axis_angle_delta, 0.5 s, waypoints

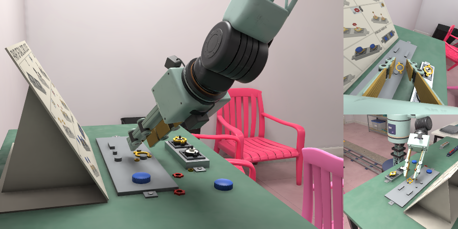R 782 762 51, 73 29 -62, 36 -93 0, 41. Camera -75 957 293, 94 -28 -21, -29 -96 2

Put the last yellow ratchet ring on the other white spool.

position: 0.0 0.0 -1.5
